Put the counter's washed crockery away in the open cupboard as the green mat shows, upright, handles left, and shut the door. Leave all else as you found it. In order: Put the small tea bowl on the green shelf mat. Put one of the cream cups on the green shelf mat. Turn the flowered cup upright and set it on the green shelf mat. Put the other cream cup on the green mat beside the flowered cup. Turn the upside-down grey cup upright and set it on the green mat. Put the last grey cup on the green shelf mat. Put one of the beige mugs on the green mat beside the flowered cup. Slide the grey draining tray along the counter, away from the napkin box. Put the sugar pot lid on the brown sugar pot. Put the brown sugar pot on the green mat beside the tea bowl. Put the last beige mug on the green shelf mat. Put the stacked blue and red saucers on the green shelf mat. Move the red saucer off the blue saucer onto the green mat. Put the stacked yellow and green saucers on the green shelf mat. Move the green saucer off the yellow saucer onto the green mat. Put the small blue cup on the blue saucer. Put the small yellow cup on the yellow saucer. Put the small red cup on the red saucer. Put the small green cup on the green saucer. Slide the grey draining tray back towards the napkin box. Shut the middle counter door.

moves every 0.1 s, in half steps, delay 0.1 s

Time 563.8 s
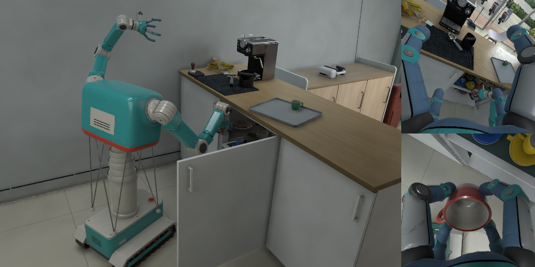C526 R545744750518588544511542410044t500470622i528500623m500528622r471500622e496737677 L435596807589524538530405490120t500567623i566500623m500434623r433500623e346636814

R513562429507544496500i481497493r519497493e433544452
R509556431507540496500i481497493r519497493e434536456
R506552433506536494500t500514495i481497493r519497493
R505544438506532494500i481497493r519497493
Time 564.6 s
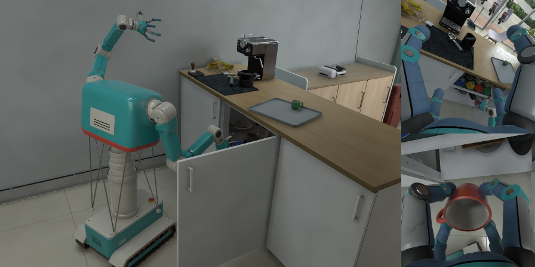C526 R549766724543583535469550419044t500470622i528500623m500528622r471500622e474748662 L435596807589524538530405490120t500567623i566500623m500434623r433500623e346636814

R497512480501510499500i481497494r519497493
R498502490i481497494r519497493
R499498496499502499500i481497493r519497493
Ri481497493r519497493
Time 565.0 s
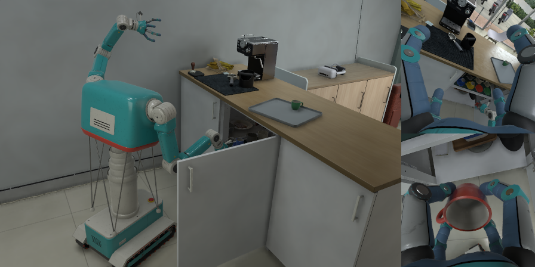C526 R549769719547582533463552423044t500470622i529500623m500528622r471500622e469749660 L435596807589524538530405490120t500567623i566500623m500434623r433500623e346636814

R499498499500500500500i481497493r519497493
Ri481497493r519497493
Ri481497493r519497493 B502500499
Ri481497493r519497493 B509500495
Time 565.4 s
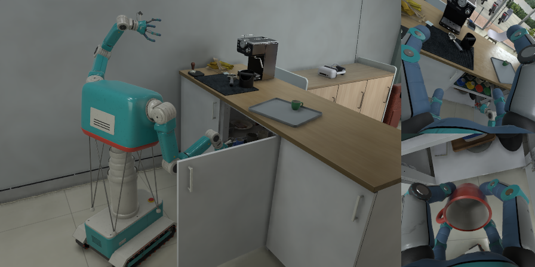C526 R549769719547582532463552423044t500470622i528500623m500528622r471500622e469749660 L435596807589524538530405490120t500567623i566500623m500434623r433500623e346636814

Ri481497493r519497493 B522500487
Ri481497493r519497493 B535499477
Ri481497493r519497493 B546498467
R501498499i481497493m500483494r519497493 L503500500 B555497463
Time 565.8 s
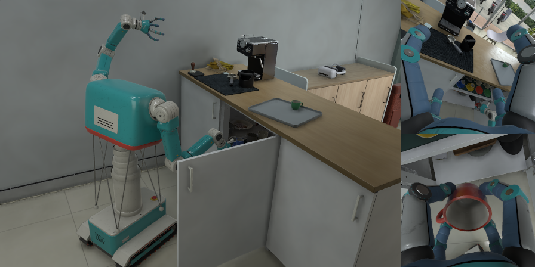C526 R555769723548582531462552423044t500470622i528500623m500528622r471500622e474749666 L442595813590524536530405489120t500567623i566500623m500434623r433500623e354636822

Ri481497493r519497493 B560496463
Ri481497493r519497493 B561495464
Ri481497493r519497493 B560495470
R500498500i481497492r519497493 B555494480
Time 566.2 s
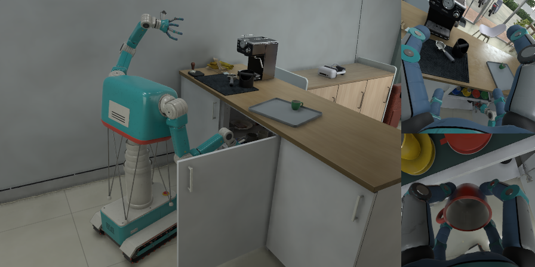C526 R573769722552582525452552429044t500470622i528500623m500528623r471500622e485749676 L472596826594524525528405485120t500567623i566500623m500434623r433500623e386636846

Ri481497492r519497493 B545494488
R497496500i481497492r519497493 L493494496 B533493498
R497494500i481497493r519497493 B519492511
Ri481497493r519497493
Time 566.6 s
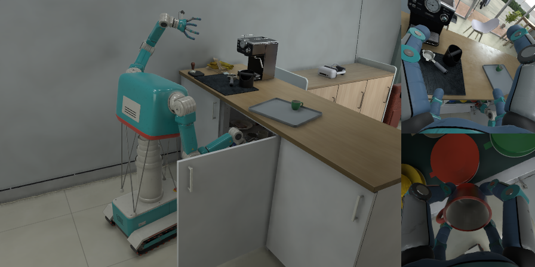C526 R587770721554582520446551434044t500470622i528500623m500528623r471500622e495749684 L498596834596524516527405483120t500567623i566500623m500434623r433500623e413636862

Ri481497493r519497493
Ri481497493r519497493
Ri481497493r519497493
Ri481497493r519497493
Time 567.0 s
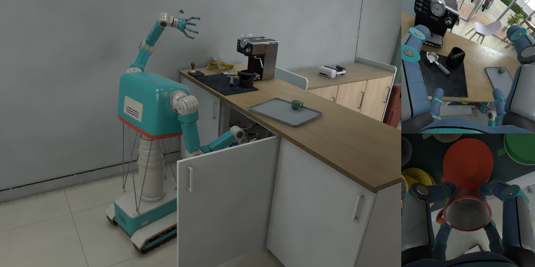C526 R589769727553582521448552432044t500470622i528500623m500528623r471500622e499749687 L495596837595524519527405484120t500567623i566500623m500434623r433500623e410636862

Ri481497493r519497493
Ri481497493r519497493
Ri481497493r519497493
Ri481497493r519497493
